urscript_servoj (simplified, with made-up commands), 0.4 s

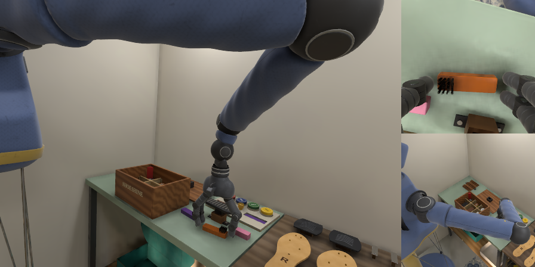R joints 90 68 -117 117 -66 -11 41, 567 -457 30, -1 1 -100, -9 100 1, 98, tips 0 -61 177, 15 59 178, -15 59 178. Torso joints 781. Base. Camera -38 -796 421, 81 57 -11, 58 -81 7
servoj([1.5771, 1.1892, -2.0463, 2.0377, -1.1478, -0.2002, 0.7172])
rq_move(91)
set_thumb([0.000, -0.061, 0.177])
set_index([0.015, 0.059, 0.178])
set_middle([-0.015, 0.059, 0.178])
set_torso([0.781])
set_base([0.000, 0.000, 0.0000])

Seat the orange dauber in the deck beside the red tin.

servoj([1.5656, 1.1876, -2.0470, 2.0322, -1.1362, -0.2077, 0.7117])
rq_move(90)
set_middle([-0.015, 0.060, 0.178])
set_base([0.000, 0.000, 0.0005])
